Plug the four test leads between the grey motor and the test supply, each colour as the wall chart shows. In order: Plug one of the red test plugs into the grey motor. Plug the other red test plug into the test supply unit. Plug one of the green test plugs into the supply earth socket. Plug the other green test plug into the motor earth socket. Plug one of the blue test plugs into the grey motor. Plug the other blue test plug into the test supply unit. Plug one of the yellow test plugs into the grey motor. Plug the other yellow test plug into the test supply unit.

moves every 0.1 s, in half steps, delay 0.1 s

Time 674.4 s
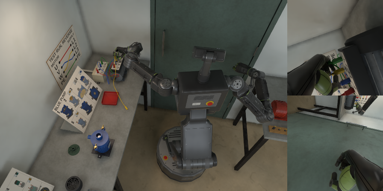C553 R681816559525548584404500529008t517531606i518564608m507543574r490541566l478539559e692812443 L429810585429537440564499423003t518466607i518438608m506456574r490460566l479461559e469762525

L501510498t502482489i503517490m500500497
L501516498t502483489i503516490m500500497r500500497l501500497
L501522498t503482489i503517490m500500497r500500497
L501526498t504483490m500500497r500500497l501499498
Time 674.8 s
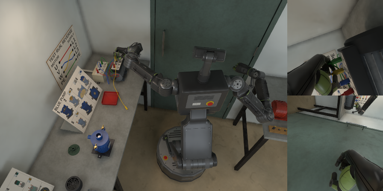C553 R681816559525548584404500529008t517531606i518564608m507543574r490541566l478539559e692812443 L429811585429537440565500424000t516462604i519442606m506456570r490460563l479461556e470763526

L500528500m500500497r500500497l500500498
L500528500t505483490m500500497r500500497l500500498
hold
Lm500500497r500499498l500499498
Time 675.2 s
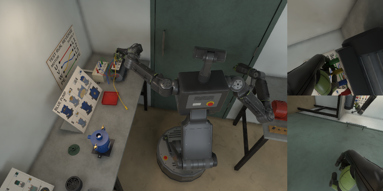C553 R681816559525548584404500529008t517531606i518564608m507543574r490541566l478539559e692812443 L429813585429537440565501424000t515462605i519441606m506456566r490460559l479461554e470764526

hold
hold
L500512500i503518490m500499498r499499498l500499499
L501508498i503517490r499499499
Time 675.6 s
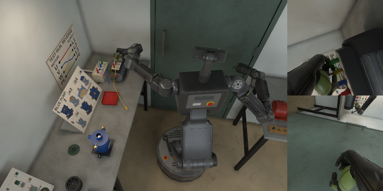C553 R681816559525548584404500529008t517531606i518564608m507543574r490541566l478539559e692812443 L429813585429538440565501424000t515462605i519442606m506456564r490459557l479459552e470764526

L501506498497500501500t504489494i502512494m500500501r500500501l500500501
Lt502499500i500502499m500500506r500501506l501503503
Lt502508501i499494501m500503509r500501505l500501504
Lt502509502i498493501m500501508l500501503
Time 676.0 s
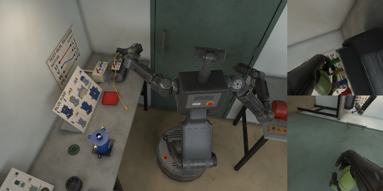C553 R681816559525548584404500529008t517531606i518564608m507543574r490541566l478539559e692812443 L429813585429537440565501424002t517465606i519440607m506456569r490460561l479461555e470763526

Lt501509502i498493501m500500508r500500502l500500502
Lt500504501r500500502l500500502
Lt500500499m499499504r500500502
Lt500499499m499499502r500500502l501500502
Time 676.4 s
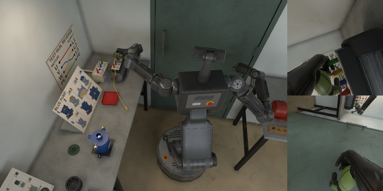C553 R681816559525548584404500529008t517531606i518564608m507543574r490541566l478539559e692812443 L429813585429537440565501424012t518472607i517433608m506457576r490460564l478461557e470764526

Lr500500502l501500502
R496500498 L500500500i500501500m500499500
R484512492495500506500 L516492509l500500501
R468526488488498512500 L536480521i500502500m500500499
R450538484483496518500 L560466528501502498500m500500499e528480526
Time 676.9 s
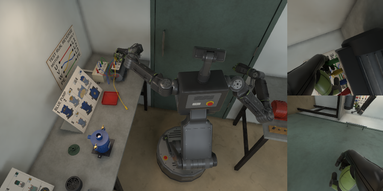C553 R678818558524551583404498529008t517531606i518564608m507543574r490541566l478539559e691812442 L431812586429537440565500424012t518472606i517433608m506456576r490460566l479461559e471763528

R436544481480496524500 L578456527501504494500m500500498
R426542483481498527500 L578452521505508485500i500503499
R424536489480496528500 L576450511510514474500i501505497
R421526494480496528500 L567452493512514470500i500502499
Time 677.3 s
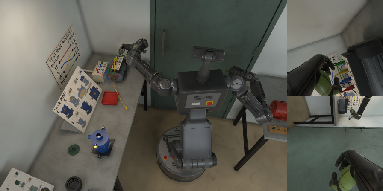C553 R663827555511565575405485528008t517531606i518564608m507543574r490541566l478539559e690813443 L446804591430544444562497421011t518472606i517434608m506456574r490460566l479461559e473757528

R417520499480496528500 L563454487512514468500
R412514504481496527500 L567454485511512467500i500499500e478468468
R413510508481496527500 L570452482511512467500e482468472
R415506513480496528500 L578448479511512466500
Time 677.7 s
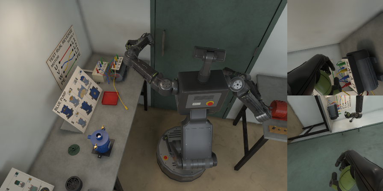C553 R644832555494577564409469529008t517531606i518564608m507543574r490541566l478539559e691817451 L461796589438565455551490415011t518471606i518435608m506456574r490460566l479461559e468750522

R416504519478496528500e490538568 L582448476511512466500
R418502524477494525500e484540577 L583448472511512467500i500501500
R422498526477494525500e478538576 L582450470511512467500
R438498524477496520500 L580450471511512466500
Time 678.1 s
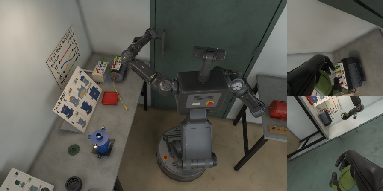C553 R625833559476583550415457531008t517531606i518564608m507543574r490541566l478539559e688825467 L480786584452582467539486409011t518471606i518435608m506456574r490460566l479461559e465746517

R452498522480498515500 L580452469511510466500
R469498519484500510500 L579452468511510466500
R481498513490500507500 L576454469511512466500
R491498505 L570458468513512466500e492492483
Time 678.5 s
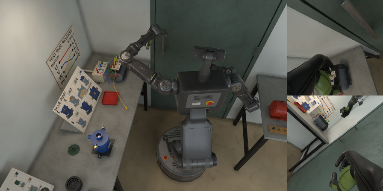C553 R615834563467587538420453537008t517531606i518564608m507543574r490541566l478539559e685829478 L498776579472594479527486405011t518471606i518435608m506456574r490460566l479461559e463744514

R498498499499500502500 L565462468513510466500e490492480
R501498498 L559466472511510466500
R501498498500500500500 L551470475511510466500
L541476479513510466500
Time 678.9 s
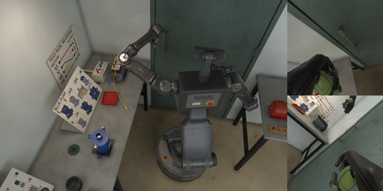C553 R614834564466587536420453537008t517531606i518564608m507543574r490541566l478539559e685829478 L513769573496599489516490402011t518471606i518435608m506456574r490460566l479461559e461744509

L531482481512510468500
L520490485511508472500
L511494490509508476500
L505496494507506481500
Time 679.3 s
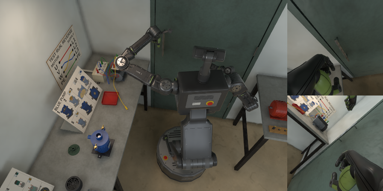C553 R614834563466587536420453537008t517531606i518564608m507543574r490541566l478539559e685829478 L520766570518598498508496400011t518471606i518435608m506456574r490460566l479461559e456749503

L503498495504504486500
L502500496503502493500
hold
hold
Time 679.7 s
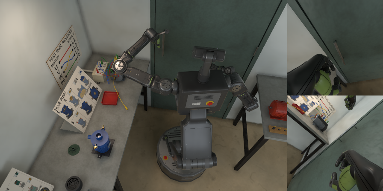C553 R614834563466587536420453537008t517531606i518564608m507543574r490541566l478539559e685829478 L520766570526597500505499400011t518471606i518435608m506456574r490460566l479461559e454751501

hold
B500501502
B501503508
L498498499 B502505517
B503508527
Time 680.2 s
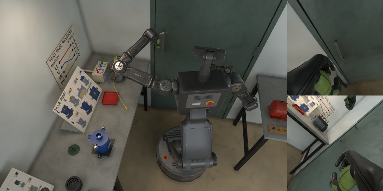C553 R612834564465587536419453536008t517531606i518564608m507543574r490541566l478539559e683829481 L518766569526597501507499400011t518471606i518435608m506456574r490460566l479461559e452751498

B503511535
B504514543
R498498499 L497498497 B505516550
B505518558
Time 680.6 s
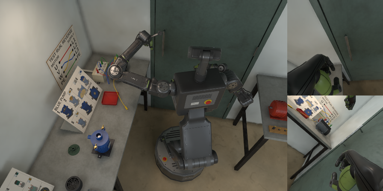C553 R594834568461587532416453526008t517531606i518564608m507543574r490541566l478539559e674829495 L501766562525597504518499402011t518471606i518435608m506456574r490460566l479461559e443751482

B505520564
B506522569
B507524572
B507525576
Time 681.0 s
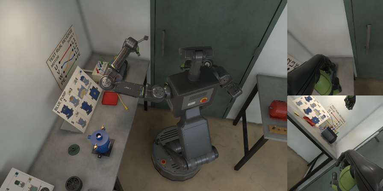C553 R564834570456587523412453509008t517531606i518564608m507543574r490541566l478539559e656829515 L473766546524597509538499407011t518471606i518435608m506456574r490460566l479461559e432751455

B506525579
B506525580
B507526580
B507526580
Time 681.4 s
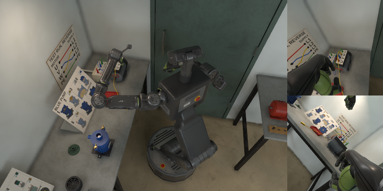C553 R527834565452587512413453487008t517531606i518564608m507543574r490541566l478539559e629829534 L445766519521597514559499419011t518471606i518435608m506456574r490460566l479461559e428751420

B506525578
B506524575
B506522571
B506521566
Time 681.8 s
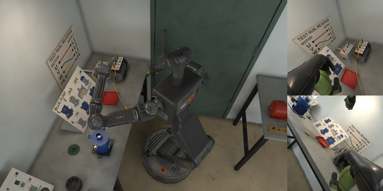C553 R493834550450587500418453467008t517531606i518564608m507543574r490541566l478539559e601829544 L424766486518597519576499435011t518471606i518435608m506456574r490460566l479461559e431751387

B505519561
B505517554
B505515547
B504513540
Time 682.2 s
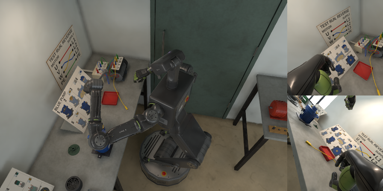C553 R471834535451587491425453453008t517531606i518564608m507543574r490541566l478539559e579829548 L415766459514597522587499450011t518471606i518435608m506456574r490460566l479461559e438751364

B503510531
B502507522
B501504514
hold
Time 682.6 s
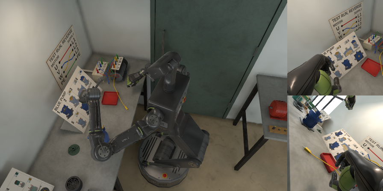C553 R461834525452587487430453447008t517531606i518564608m507543574r490541566l478539559e569829548 L411766445512597523591499458011t518471606i518435608m506456574r490460566l479461559e443751355

hold
hold
hold
hold
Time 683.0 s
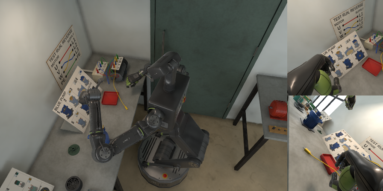C553 R461834525452587487430453446008t517531606i518564608m507543574r490541566l478539559e569829548 L412766445512597523591499458011t518471606i518435608m506456574r490460566l479461559e443751355

Rt501498500i500501500
R502502496497498492500
R500508491494498484500i500501500
R498512479493498477500
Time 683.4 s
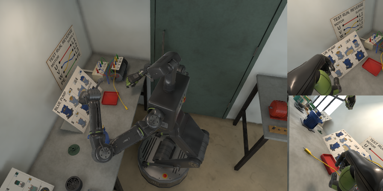C553 R461834525456588485429455446010t518529606i518564608m507543574r490541566l478539559e567828550 L412766445512597523591499458011t518471606i518435608m506456574r490460566l479461559e443751355

R495514467490496473500
R495516454487496472500
R494516446486496469500
R492516441486496469500
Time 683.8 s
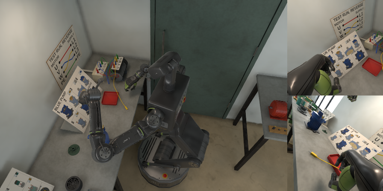C553 R460838516475594476422466448010t518529606i518565608m507543574r490541566l478539559e557830551 L412766445512597523591499458011t518471606i518435608m506456574r490460566l479461559e443751355

R490518440487496472500
R493522439487496472500
R492522441487496470500
R490524445487496470500e445514472
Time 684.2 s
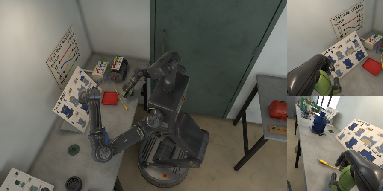C553 R459843502498594466417480448010t518529606i518565608m507543574r490541566l478539559e544833547 L412766445512597523591499458011t518471606i518435608m506456574r490460566l479461559e443751355

R490526451489496471500e450512470
R492524461490496473500
R494520471492496479500
R496518480494498484500
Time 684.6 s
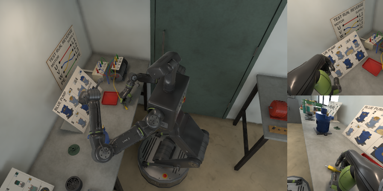C553 R457849492519589459416494446010t518529606i518565608m507543574r490541566l478539559e535835542 L411766445512597523591499458011t518471606i518435608m506456574r490460566l479461559e443751355

R497512488496498489500
R501504494498500495500
R501500498
hold
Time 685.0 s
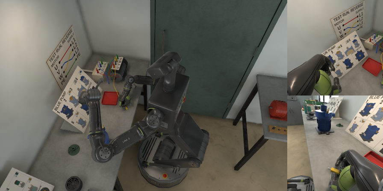C553 R457851489526587457416499445010t518529606i518565608m507543574r490541566l478539559e532835540 L411766445512597523591499458011t518471606i518435608m506456574r490460566l479461559e443751355

hold
hold
hold
R504498502
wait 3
R500498500
R496500500
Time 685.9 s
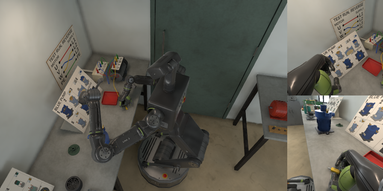C553 R457851490526587457416498445010t518529606i518565608m507543574r490541566l478539559e532835540 L412766445512597523591499458011t518471606i518435608m506456574r490460566l479461559e443751355

R494502499
R494504499
R496504500
R498506499
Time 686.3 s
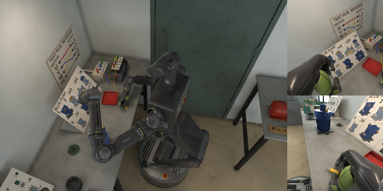C553 R455852489526587457416498445010t518529606i518565608m507543574r490541566l478539559e531835540 L411766445512597523591499458011t518471606i518435608m506456574r490460566l479461559e443751355

R502508501
R504508502
R504508502
R503508499
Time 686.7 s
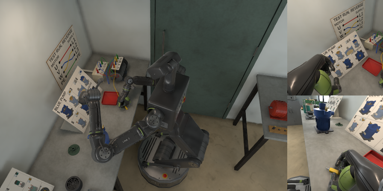C553 R455854489526587457416498445010t518529606i518565608m507543574r490541566l478539559e532835540 L412766445512597523591499458011t518471606i518435608m506456574r490460566l479461559e443751355

R502508501
R502508501
R502508501
R502508501
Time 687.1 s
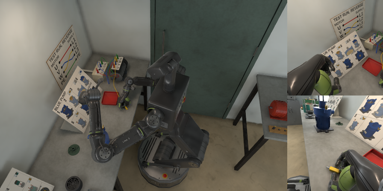C553 R455856489526587457416498445010t518529606i518565608m507543574r490541566l478539559e532835539 L411766445512597523591499458011t518471606i518435608m506456574r490460566l479461559e443751355

R502508501
R502498501
Rt499500501
hold
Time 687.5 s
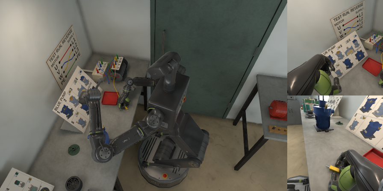C553 R454857489526587457416498445010t518529606i518565608m507543574r490541566l478539559e532836539 L412766445512597523591499458011t518471606i518435608m506456574r490460566l479461559e443751355

hold
hold
hold
R504502502503500495500t499503500i500498500
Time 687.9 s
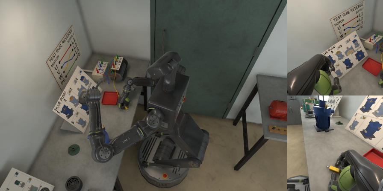C553 R454857489526587457416498445010t518529606i518565608m507543574r490541566l478539559e532835539 L412766445512597523591499458011t518471606i518435608m506456574r490460566l479461559e443751355

R504506502506500492500t500503499i500497499
Rt501509496i502491496m500500498r500500498l501501498
R504506502t502516492i503485492m500500497r500500497
Rt502518491i503484492m500500497r500500497l501501497
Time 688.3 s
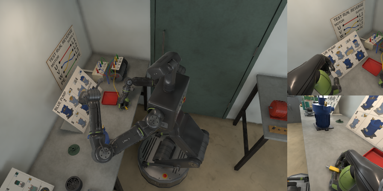C553 R454857489529587460416503445002t518535604i519559605m507543573r490541565l479539558e531835539 L411766445512597523591499458011t518471606i518435608m506456574r490460566l479461559e443751355

Ri502485492m500500497r500500497
Rt502517491m500500497r500500497l500500498
Rt502517490i503483491m500500497r500500497l500500498
Rt502517489m500500497l500500498
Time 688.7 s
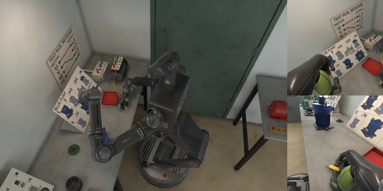C553 R454857489529587460416502445000t518536605i520559606m507543569r490541561l479540555e531835539 L412766445512597523591499458011t518471606i518435608m506456574r490460566l479461559e443751355

Rt502518489i502482490m500500497r500501497l500501498
hold
Rm500500497r500501497l500501498
hold
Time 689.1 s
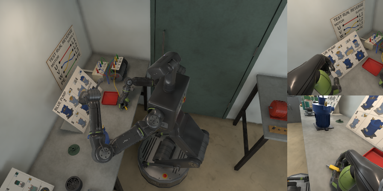C553 R454857489529587460416502445000t518536606i519559607m507543565r490542558l478541553e530835539 L412766445512597523591499458011t518471606i518435608m506456574r490460566l479461559e443751355

R504504500
R504496500m500502499r500501499l500501499
R504488500
R502474501t502517489i503484489
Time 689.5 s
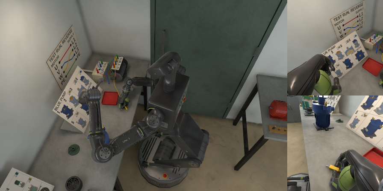C553 R455856489529587460416503445001t518536606i519559608m507545563r490543556l478542551e530835539 L411766445512597523591499458011t518471606i518435608m506456574r490460566l479461559e443751355

R502464501t501513492i502487492m500501499r499501499l500500499
R502458501t500508495i501492495
R502456501
R502472501
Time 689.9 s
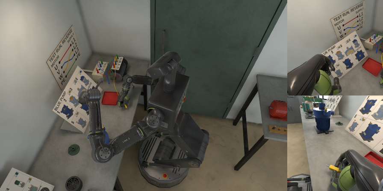C553 R455848489529587460416503445001t518536606i518559607m507546562r490543555l478542550e528833541 L412766445512597523591499458011t518471606i518435608m506456574r490460566l479461559e443751355

R502490501t501508496
hold
hold
R493476506499502506500
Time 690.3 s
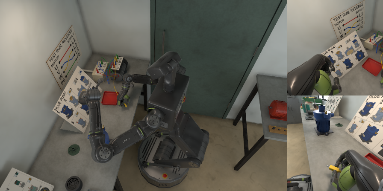C553 R455847489529587460416503445002t518536606i518559607m507546562r489543555l478542550e527833541 L411766445512597523591499458011t518471606i518435608m506456574r490460566l479461559e443751355

R484450510499506513500
R476428518500510520500
R469414525502514525500
R465408528505514527500
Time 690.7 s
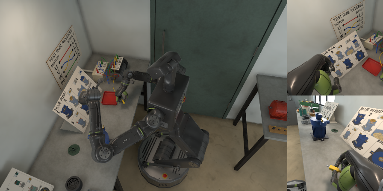C553 R449833493514590458413491452002t518536606i518559607m507546562r489543555l478542550e524831544 L411766445512597523591499458011t518471606i518435608m506456574r490460566l479461559e443751355

R463410532508514526500
R463414538511516525500e464476512
R462418544511516523500
R461422550512516521500
